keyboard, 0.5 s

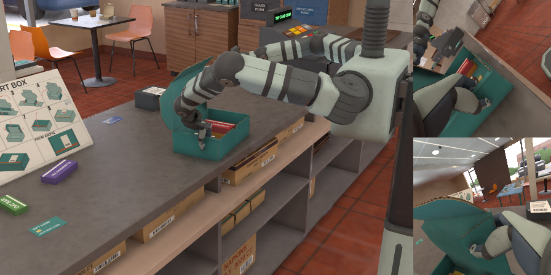R -26 513 1736, -43 34 -84, -89 1 46, 25, tips 12 16 104, 18 54 104, 4 54 105, -11 53 102. L -20 670 1493, -2 100 1, -49 0 -87, 3, tips 13 -32 104, 18 -47 105, 3 -47 104, -10 -47 101. Base. Camera 1654, -1 39 92, 100 2 0

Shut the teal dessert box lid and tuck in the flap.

R> a1 f5 w3 x25 thumb -1 9 -3 index 0 -15 -5 middle 0 -11 -2 ring 0 -1 -1 L> x3 index 0 1 -1 middle 0 1 -1 ring 0 -1 0
